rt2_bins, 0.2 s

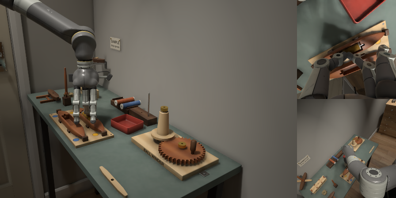R 533 -110 62, -3 -4 -100, -83 -55 4, 0, tips 0 -8 173, 30 102 174, 0 8 177, -30 94 176. Camera -192 -753 454, 84 43 -34, 46 -89 3

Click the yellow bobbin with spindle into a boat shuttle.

0 128 128 128 128 128 128 255 128 128 128 128 125 130 128 128 128 128 128 128
